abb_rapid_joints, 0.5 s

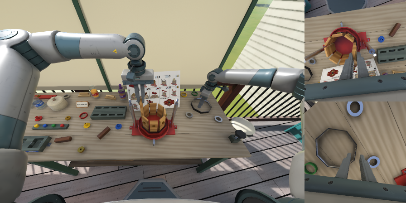R joints 96 48 -118 87 96 -67 -12, 650 -383 81, 0 0 -100, -75 66 0, 28. L joints 103 24 -92 113 -78 89 -91, 510 49 285, 0 0 -100, 0 100 0, 11. Torso joints 739. Base. Head -1 46. Camera 137 -3 665, 69 -1 -72, -2 -100 0
T_ROB_R: MoveAbsJ [96.3,48.4,-118.3,87.1,95.7,-66.6,-12.2], vmax, fine, tool0;
T_ROB_R: g_MoveTo 27.7;
T_ROB_L: MoveAbsJ [103.4,24.3,-91.8,113.3,-77.7,88.6,-91.5], vmax, fine, tool0;
T_ROB_L: g_MoveTo 11.2;
Set_torso [739.1];
Set_base [0.0,0.0,0.0];
Set_head [-1.1,46.0];

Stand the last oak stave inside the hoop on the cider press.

T_ROB_L: MoveAbsJ [99.2,24.4,-94.4,114.8,-83.2,85.8,-90.2], vmax, fine, tool0;
T_ROB_L: g_MoveTo 0.2;
